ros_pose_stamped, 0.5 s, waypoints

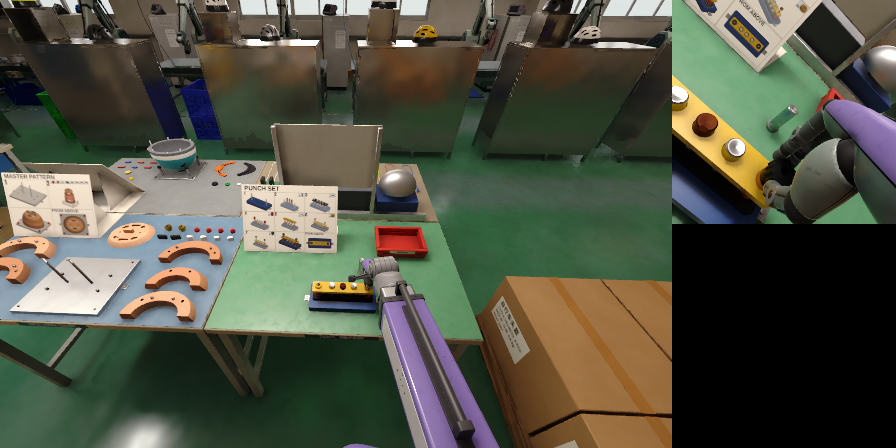R 628 176 118, -1 -1 -100, 97 23 -1, 21, tips 15 29 121, 21 65 123, 4 66 123, -13 59 120, -28 61 108. Base. Camera 39 186 894, 74 13 -66, 17 -98 0
pose: {position: {x: 0.6275, y: 0.1756, z: 0.1180}, orientation: {x: -0.620, y: -0.784, z: 0.007, w: 0.000}}
gripper: {position: 0.0209}
thumb: {thumb_x: 0.0149, thumb_y: 0.0294, thumb_z: 0.1215}
index: {index_x: 0.0207, index_y: 0.0647, index_z: 0.1231}
middle: {middle_x: 0.0042, middle_y: 0.0657, middle_z: 0.1232}
ring: {ring_x: -0.0126, ring_y: 0.0588, ring_z: 0.1196}
little: {little_x: -0.0275, little_y: 0.0608, little_z: 0.1079}
base: {forward: 0.0000, left: 0.0000, turn_left: 0.000}

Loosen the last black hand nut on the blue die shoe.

pose: {position: {x: 0.6261, y: 0.1734, z: 0.1184}, orientation: {x: -0.110, y: -0.994, z: 0.000, w: 0.001}}
gripper: {position: 0.0061}
thumb: {thumb_x: 0.0165, thumb_y: 0.0463, thumb_z: 0.1159}
index: {index_x: 0.0201, index_y: 0.0551, index_z: 0.1211}
middle: {middle_x: 0.0041, middle_y: 0.0595, middle_z: 0.1211}
little: {little_x: -0.0274, little_y: 0.0615, little_z: 0.1078}
base: {forward: -0.0001, left: 0.0000, turn_left: 0.000}
